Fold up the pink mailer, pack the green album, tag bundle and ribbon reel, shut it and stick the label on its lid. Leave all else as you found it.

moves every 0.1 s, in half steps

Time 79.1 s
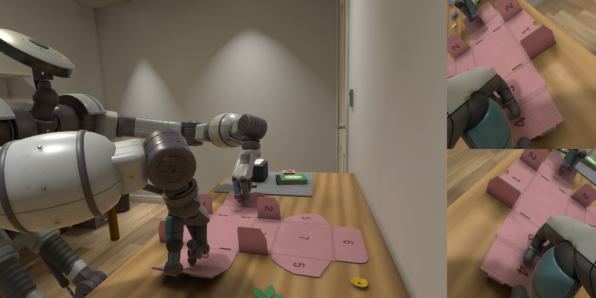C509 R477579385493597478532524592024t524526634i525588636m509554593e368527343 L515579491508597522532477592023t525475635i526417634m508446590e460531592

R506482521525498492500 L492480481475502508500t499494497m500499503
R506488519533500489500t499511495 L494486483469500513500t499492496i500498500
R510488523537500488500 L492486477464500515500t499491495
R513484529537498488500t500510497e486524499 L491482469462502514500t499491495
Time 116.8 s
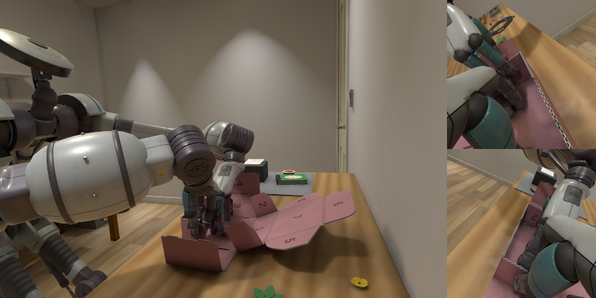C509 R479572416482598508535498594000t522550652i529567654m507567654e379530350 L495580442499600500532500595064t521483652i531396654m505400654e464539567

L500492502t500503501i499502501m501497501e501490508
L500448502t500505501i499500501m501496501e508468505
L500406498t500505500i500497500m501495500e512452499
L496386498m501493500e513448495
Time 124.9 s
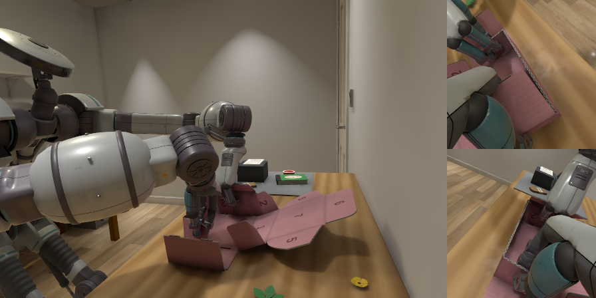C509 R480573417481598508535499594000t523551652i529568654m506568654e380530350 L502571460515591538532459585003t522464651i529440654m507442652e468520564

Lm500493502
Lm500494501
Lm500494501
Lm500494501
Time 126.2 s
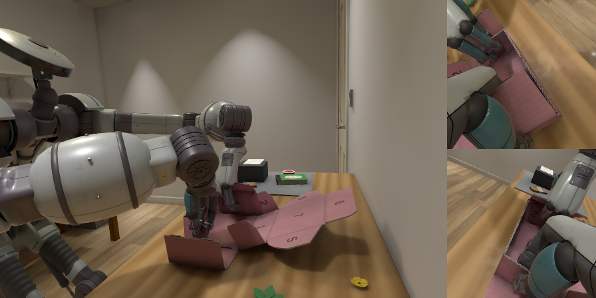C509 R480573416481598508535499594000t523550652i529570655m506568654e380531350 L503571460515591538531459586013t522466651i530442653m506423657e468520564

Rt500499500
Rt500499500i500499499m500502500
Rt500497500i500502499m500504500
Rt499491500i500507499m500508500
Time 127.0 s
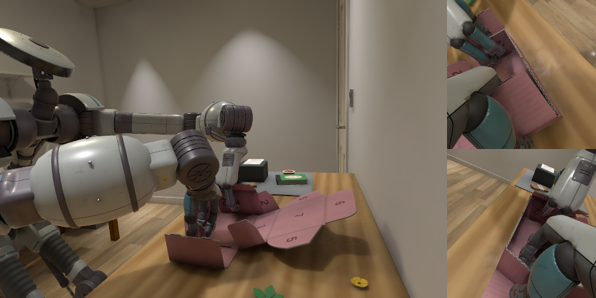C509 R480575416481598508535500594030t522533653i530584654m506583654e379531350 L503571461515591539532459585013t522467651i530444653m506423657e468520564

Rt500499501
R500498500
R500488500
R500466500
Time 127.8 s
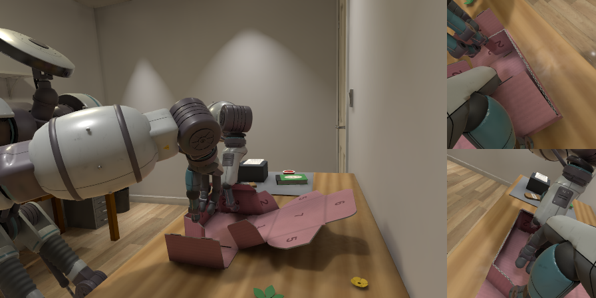C509 R484559414484598507535499594031t521532654i530584655m506584654e382524350 L503571461515591539532459585013t522467651i530444653m506423657e468520564

R567468476495498489500
R575484473493498487500e543482528
R575496471493500485500e538484526
R565514474495500485500e532496523
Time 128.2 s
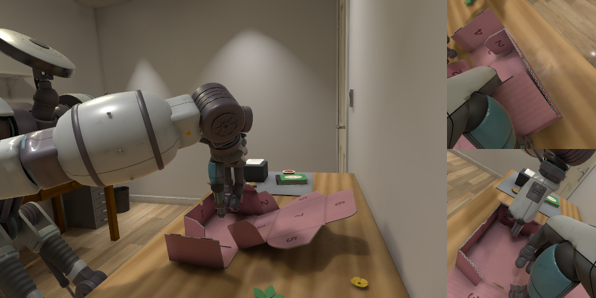C509 R500556409493600503535500594031t521532654i530584655m506584654e390521356 L503571461515591539532459585013t522467651i530444653m506423657e468520564

R550524481495500489500
R527520489497500494500
hold
hold
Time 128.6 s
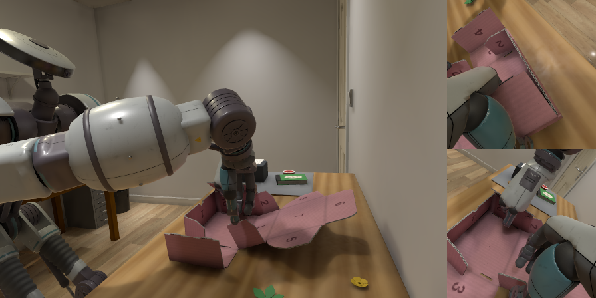C509 R505559407496600502534500594031t521532654i530584655m506584654e394521359 L503571461515591539532459585013t522467651i530444653m506423657e468520564

hold
hold
hold
R500500502
R498498502
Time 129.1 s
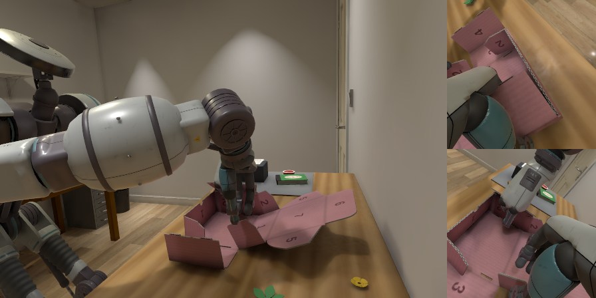C509 R505559407497600502534500594031t521532654i530584655m506584654e394521359 L503571461515591539532459585013t522467651i530444653m506423657e468520564

hold
hold
hold
R502520504t500504500i500497500m500498501
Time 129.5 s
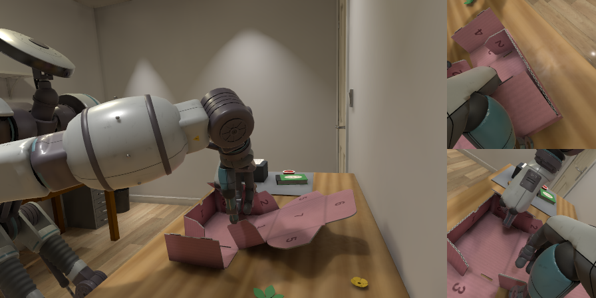C509 R505559407497600502534500594031t521532654i530584655m506584654e393521359 L503571461515591539532459585013t522467651i530444653m506423657e468520564

R501538508500502500500t500506500i500495500m500496501
R503548508t500506500m500496500
R503544506500502500500t500501500i500498500m500498500
R501528506t500508498i500495499m500497499
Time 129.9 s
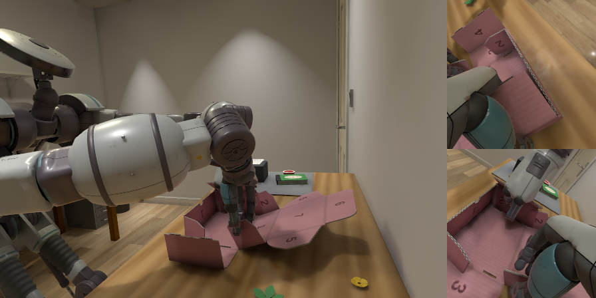C509 R505567409497600502536500593021t522538654i530579655m506580655e393526359 L503571461515591539532459585013t522467651i530444653m506423657e468520564

Rt500501500i500499500m500498500
Rt500502500i500499500 L500500500
Rt501508498i500495499m500497499
Rt500501500i500499500m500499500
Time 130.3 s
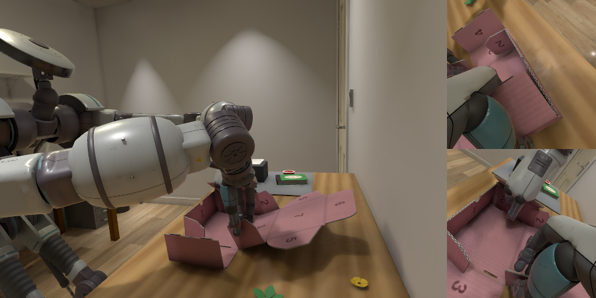C509 R505569409497600502536500593011t522545652i530575654m506577654e393527359 L503571461515591539532459585013t522467651i530444653m506423657e468520564

Rt500497500
Rt499498501i500500501m500498501
Rt499502500i500497500m500495500
Rt500503500i500496500
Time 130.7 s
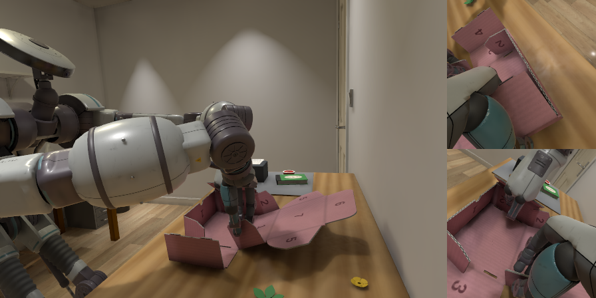C509 R505569409497600502536500593010t521543653i530574654m506574655e393527359 L503571461515591539532459585013t522467651i530444653m506423657e468520564

Rt500504500i500495500m500495500
Ri500496500m500495500
Rt500503500i500495500m500495500
Rt500503500i500495500m500495500
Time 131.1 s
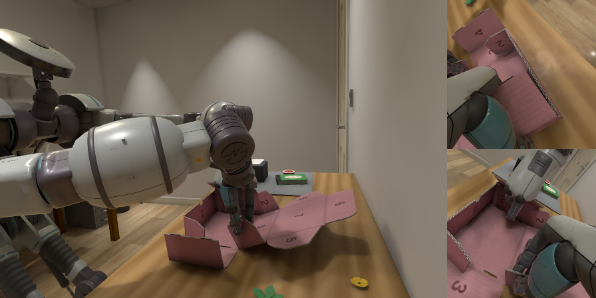C509 R505569409497600502536500593003t522546653i530569655m506569655e393527359 L503571461515591539532459585013t522467651i530444653m506423657e468520564

Rt500499500i500495500m499500500
Rt500504499i500498499m500498499
Rt501513495i499494496m500496497
Rt502522492i499490495m501493497
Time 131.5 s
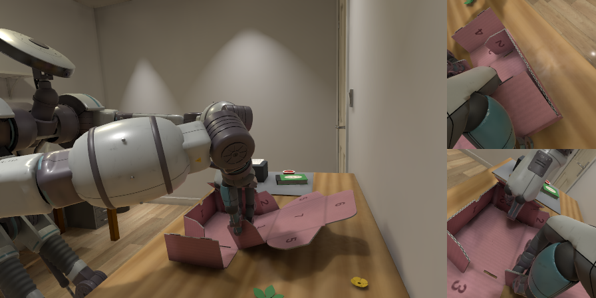C509 R505569409497600502536500593000t521548652i530566654m506568654e393527359 L503571461515591539532459585013t522467651i530444653m506423657e468520564

Rt503522491i499488494m500493496
Ri500487495
Rt502520493
Rm501492497
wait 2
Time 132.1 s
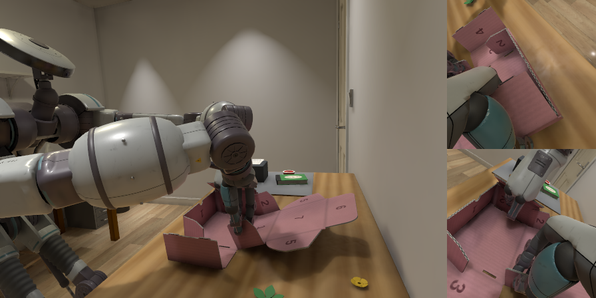C509 R505569409497600502536499593000t522549653i531567654m506567655e393527359 L503571461515591539532459585013t522467651i530444653m506423657e468520564

hold
hold
R500498498
hold
R500498500
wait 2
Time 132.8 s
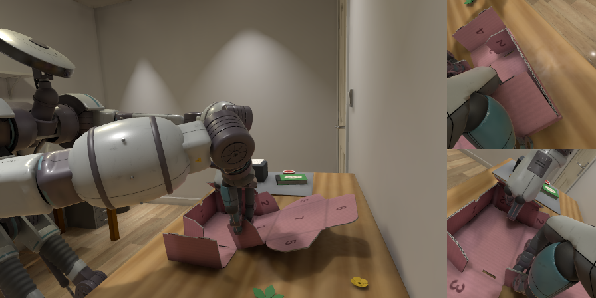C509 R505569409497600502536499593000t522549653i531567654m506567655e393527359 L503571461515591539532459585013t522467651i530444653m506423657e468520564

R496504502498500498500
R490510503498500496500e487500489
R483510504497500494500e478500482
R477512508497500492500e470504477
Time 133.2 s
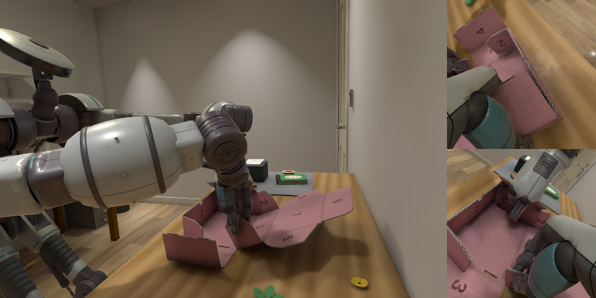C509 R503569410501600500536500593000t522549653i531566654m506567654e390526357 L503571461515591539532459585013t521467651i530444653m506423657e468520564

R473516509497500492500 Lm500492501
R471518511495500489500
R469522511495500489500 Lm500492501
R469526511495500489500
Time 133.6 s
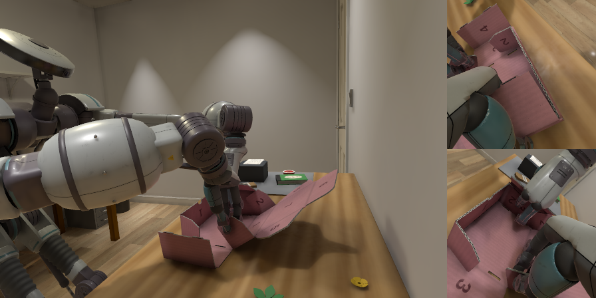C509 R498569412510599496536500593000t521549652i531567654m506566654e383527352 L503571461515591539532459585017t521467651i530445652m506415658e468520564

R471532511497498490500
R473540511497498492500
R477544510495498491500
R479544510495498489500
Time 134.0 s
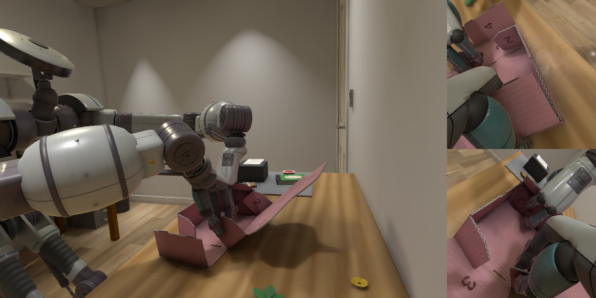C509 R493572413518598493536500593000t520548653i531567654m506565653e376529348 L503571461515591539532459585018t521468651i530446652m506414658e468520564

R485548507497500494500
R492546501498500498500
R498536498
hold
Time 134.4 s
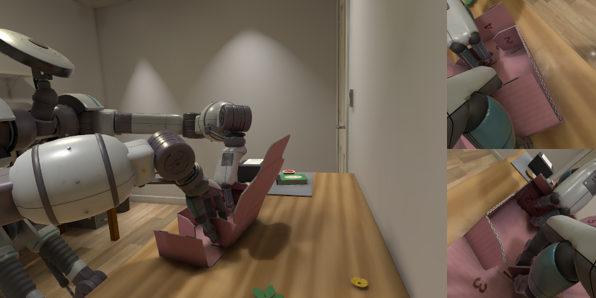C509 R490576415522597492536500593000t522548653i531566654m506565653e372531346 L503571461515591539532459585018t521468651i530446652m506414658e468520564

hold
hold
R499524494502512502500e490500495
R495526493502524500500e479496488
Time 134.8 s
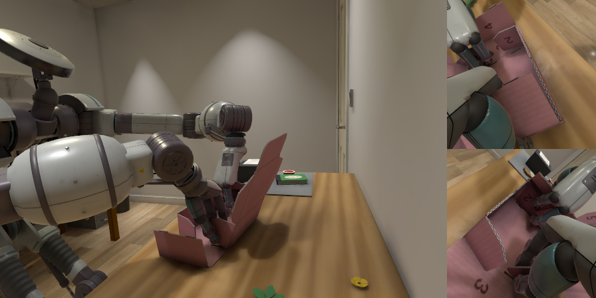C509 R490577415522597491541499591000t521548653i531566654m506566654e371531345 L503571461515591539532459585018t521468651i530446652m506414658e468520564

R492528495500518500500
R494530495
R496530498
R496530498
